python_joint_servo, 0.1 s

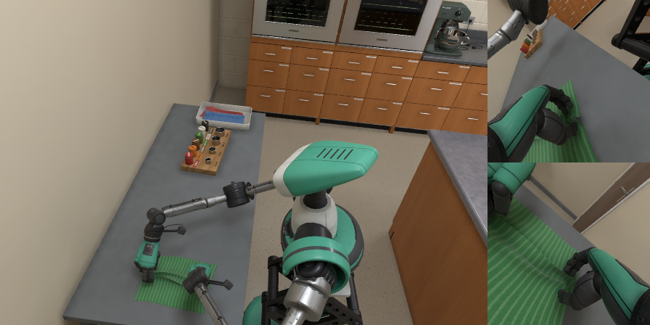R joints 70 -1 -50 51 69 -72 -52, 590 91 15, 5 0 -100, 7 100 0, 34, tips 15 21 124, 23 72 125, 6 69 124, -10 41 57, -22 41 51. L joints 65 65 -71 120 97 -56 -46, 394 119 15, 5 -2 -100, 0 100 -2, 26, tips 15 -30 123, 23 -76 125, 6 -67 124, -10 -42 56, -22 -41 51. Torso joints 229. Base. Camera 265 858 1190, 2 -78 -62, -99 -8 7
right.servo_j([1.217, -0.013, -0.867, 0.883, 1.208, -1.258, -0.908])
right.gripper.move(0.034)
right.move_thumb(0.015, 0.021, 0.124)
right.move_index(0.023, 0.072, 0.125)
right.move_middle(0.006, 0.069, 0.124)
right.move_ring(-0.010, 0.041, 0.057)
right.move_little(-0.022, 0.041, 0.051)
left.servo_j([1.132, 1.129, -1.232, 2.089, 1.691, -0.983, -0.795])
left.gripper.move(0.026)
left.move_thumb(0.015, -0.030, 0.123)
left.move_index(0.023, -0.076, 0.125)
left.move_middle(0.006, -0.067, 0.124)
left.move_ring(-0.010, -0.042, 0.056)
left.move_little(-0.022, -0.041, 0.051)
torso.move(0.229)
base.move(0.000, 0.000, 0.000)

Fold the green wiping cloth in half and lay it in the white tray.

right.servo_j([1.216, -0.019, -0.867, 0.870, 1.209, -1.252, -0.918])
right.gripper.move(0.023)
right.move_thumb(0.015, 0.029, 0.123)
right.move_index(0.023, 0.068, 0.125)
right.move_middle(0.006, 0.066, 0.124)
right.move_ring(-0.010, 0.043, 0.056)
right.move_little(-0.021, 0.042, 0.051)
left.servo_j([1.131, 1.127, -1.237, 2.084, 1.684, -0.989, -0.797])
left.gripper.move(0.027)
left.move_thumb(0.015, -0.026, 0.124)
left.move_index(0.023, -0.069, 0.125)
left.move_middle(0.006, -0.068, 0.125)
left.move_ring(-0.010, -0.042, 0.058)
left.move_little(-0.021, -0.041, 0.053)
